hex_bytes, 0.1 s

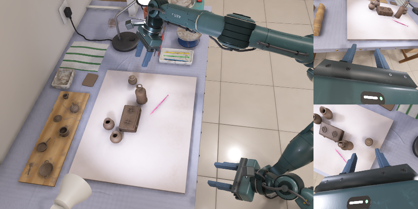R -99 712 753, -37 91 -18, -44 0 90, 54. L 137 789 310, -79 50 36, 42 1 91, 54. Camera 854, -5 80 60, 100 6 0

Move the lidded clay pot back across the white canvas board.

done
